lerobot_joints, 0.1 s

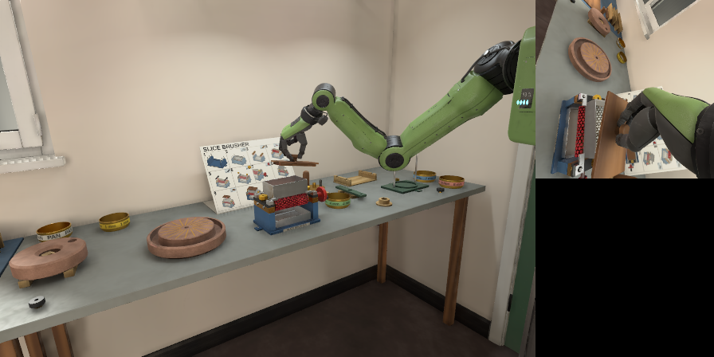R joints 37 25 99 -102 -5, 584 -387 255, -9 -37 -92, 98 -20 -2, 15, tips 15 30 124, 24 58 125, 6 64 125, -10 43 56. Torso joints 744. Base. Camera 667 633 438, 1 -97 -25, -100 0 -5
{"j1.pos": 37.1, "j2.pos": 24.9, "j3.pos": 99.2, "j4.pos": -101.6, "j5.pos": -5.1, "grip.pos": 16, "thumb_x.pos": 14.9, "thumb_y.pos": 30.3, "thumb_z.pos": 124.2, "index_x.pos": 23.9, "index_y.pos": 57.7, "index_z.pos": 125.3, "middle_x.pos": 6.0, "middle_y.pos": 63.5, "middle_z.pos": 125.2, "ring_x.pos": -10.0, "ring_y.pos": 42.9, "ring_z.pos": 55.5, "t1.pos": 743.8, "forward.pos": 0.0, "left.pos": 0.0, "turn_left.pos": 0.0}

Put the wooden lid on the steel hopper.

{"j1.pos": 37.5, "j2.pos": 24.4, "j3.pos": 92.5, "j4.pos": -94.9, "j5.pos": -11.8, "grip.pos": 0, "thumb_x.pos": 15.3, "thumb_y.pos": 47.4, "thumb_z.pos": 118.9, "index_x.pos": 22.2, "index_y.pos": 51.5, "index_z.pos": 123.4, "middle_x.pos": 5.8, "middle_y.pos": 53.1, "middle_z.pos": 121.0, "ring_x.pos": -10.0, "ring_y.pos": 42.4, "ring_z.pos": 55.6, "t1.pos": 743.8, "forward.pos": 0.1, "left.pos": 0.0, "turn_left.pos": 0.0}
